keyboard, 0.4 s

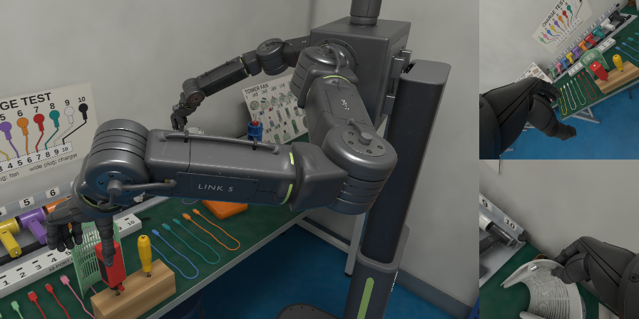R -213 594 1286, 7 100 -7, -69 10 72, 0, tips 13 35 104, 20 42 105, 5 43 105, -8 34 51, -17 34 45. L -208 379 414, -4 100 -8, 83 -1 -55, 61, tips 13 -3 104, 18 -76 106, 4 -76 106, -10 -76 102, -23 -75 91. Base. Camera 1582, 1 48 88, 100 -2 0

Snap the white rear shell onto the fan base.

R> d5 r37 w3 q1 ring 0 0 -1 little -1 0 -2
